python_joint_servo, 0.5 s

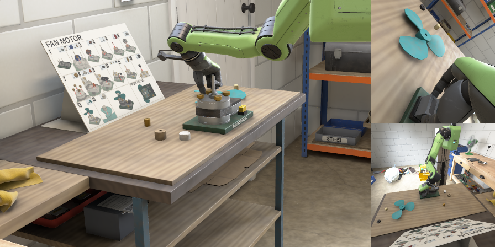R joints 24 41 63 -104 81, 404 -577 69, -23 10 -97, -33 -95 -2, 18, tips 15 24 124, 15 70 125, 7 45 63, -10 44 56. Torso joints 774. Base. Camera 150 1060 491, 19 -94 -29, -98 -19 -4
arm.servo_j([0.422, 0.712, 1.094, -1.824, 1.412])
arm.gripper.move(0.018)
arm.move_thumb(0.015, 0.024, 0.124)
arm.move_index(0.015, 0.070, 0.125)
arm.move_middle(0.007, 0.045, 0.063)
arm.move_ring(-0.010, 0.044, 0.056)
torso.move(0.774)
base.move(0.000, 0.000, 0.000)

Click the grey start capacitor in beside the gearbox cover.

arm.servo_j([0.427, 0.704, 1.064, -1.801, 1.422])
arm.gripper.move(0.003)
arm.move_thumb(0.017, 0.040, 0.120)
arm.move_index(0.017, 0.054, 0.121)
arm.move_middle(0.007, 0.046, 0.063)
